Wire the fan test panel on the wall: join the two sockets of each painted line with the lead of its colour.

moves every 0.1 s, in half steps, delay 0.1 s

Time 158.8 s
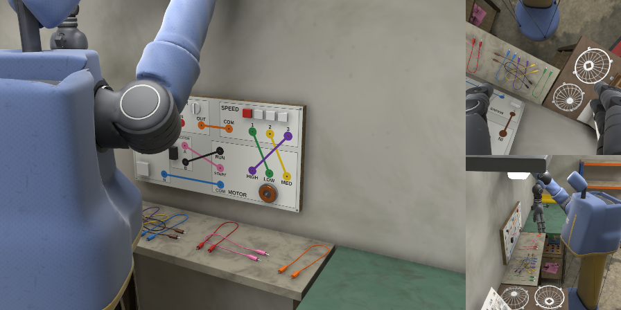C517 R378553605500600499400500508152t500408677i515590678m485590678e487450588

R498498498
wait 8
R498500498t500501500i500499500m500499500
R504508506t500509500i500491500m500491500
R512518518500498500500t500512500i500488500m500488500
R521530530500496500500t500511499i500489499m500489499
R529542541502494500500t500508499i500490499m500490499
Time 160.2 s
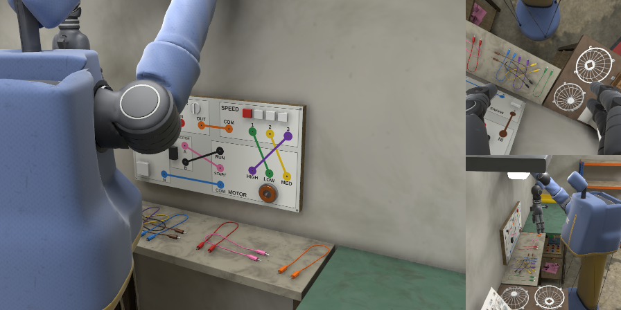C517 R380556607500600499400500507142t500417677i515581679m485581679e488452589

R539554553502492500500t500506500i500489500m500489500e528530521
R545562561502492498500t500506500i500488500m500488500e530534523
R547566565502492498500t500506500i500488500m500488500e529542527
R547566565502492500500t500507500i500488500m500488500e531544527
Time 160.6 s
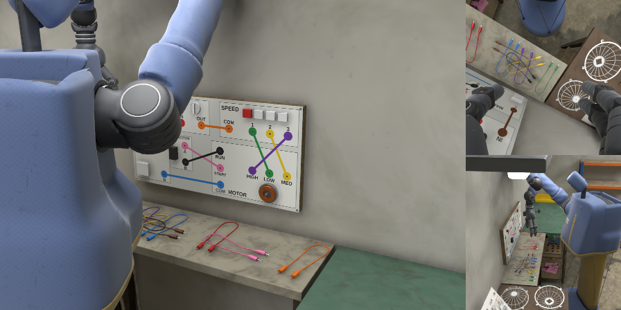C517 R390570620500600499400500501116t500427677i515566678m485566678e495461595

R541556557502492500500t500508500i500488500m500488500e528536523
R533544547502494500500t500509500i500488500m500488500e522530516
R523532532502496500500t500509500i500488497m500488497
R516522520t500509500i500488492m500488492
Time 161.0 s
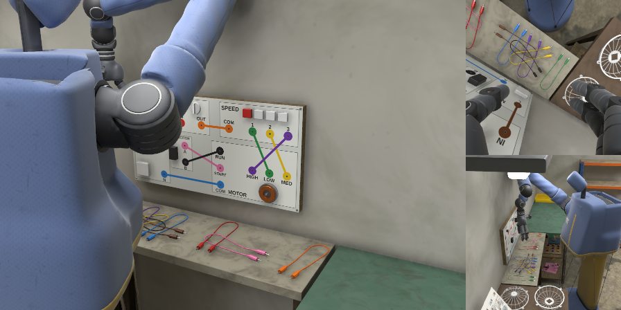C517 R398581632499600499400499496095t500436677i515553678m485553678e499467599

R508512512502498498500t500509500i500487486m500487486
Rt500510500i500488486m500488486
Rt500510496i500489490m500489490
R498498500t500512490i500490496m500490496
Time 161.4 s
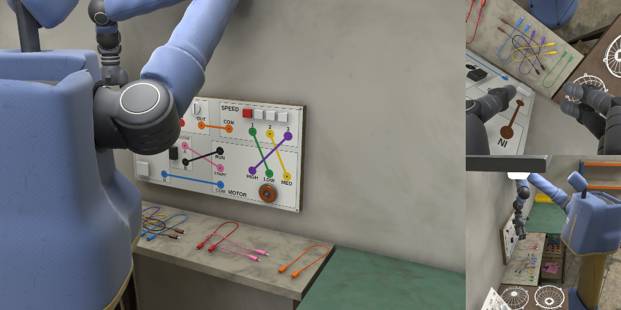C517 R400584635500600500400500494066t500447677i515535664m485535664e500469600

Rt500512485i500491498m500491498
Rt500512486
Rt500510492i500495500m500495500
Rt500508496i500496500m500496500 B499501499
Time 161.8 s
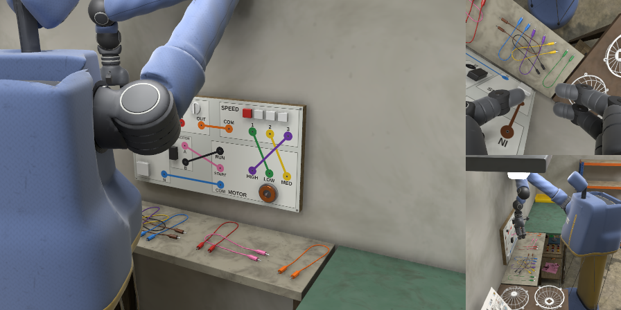C517 R401584635500600500400500494039t500463662i515525660m485525660e500469600

Rt500506499 B493505491
Rt500505500 B484511478
Rt500507500 B474519464
R490490486502500500500t500507497i500496498m500496498 B464527452
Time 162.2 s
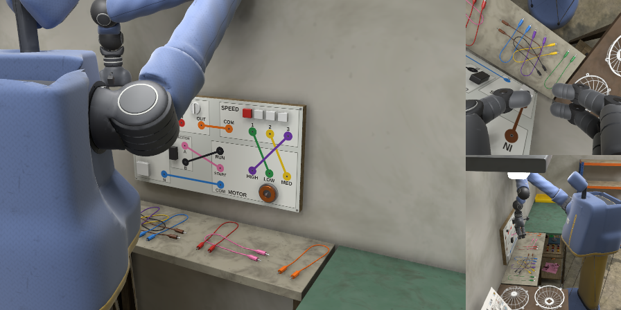C517 R403585633500600499400500498026t500472658i515521660m485521660e501468593

Rt500503500i500500501m500500501 B457532442
Rt500505498i500495498m500495498 B454535436
Rt500511495i500491496m500491496 B452537434
Rt500500502i500502501m500502501 B453536436
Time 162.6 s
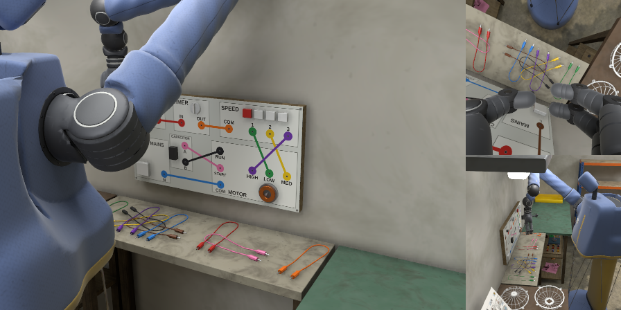C517 R411583611500600500401500515018t500478657i515519659m485519659e502468557

Rt500496503 B457533440
B463529448
B470522459
B479514473
